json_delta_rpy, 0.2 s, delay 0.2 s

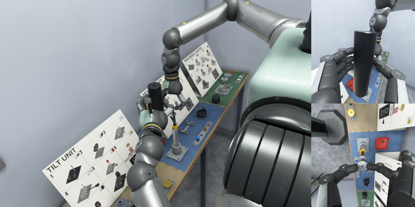R 509 -183 283, 0 7 -100, 100 5 0, 17, tips 0 -20 129, 23 93 137, 0 15 130, -23 92 138. L 476 -30 418, 51 -86 0, -86 -51 0, 42, tips 0 31 144, 23 -28 146, 0 -29 146, -23 -29 146. Base. Camera 71 464 828, 53 -65 -54, -81 -57 -12

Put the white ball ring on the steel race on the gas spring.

{"right": {"position": {"x": 0.2, "y": 0.2, "z": -2.5}, "grip": 0.11}, "left": {"grip": 0.22}}
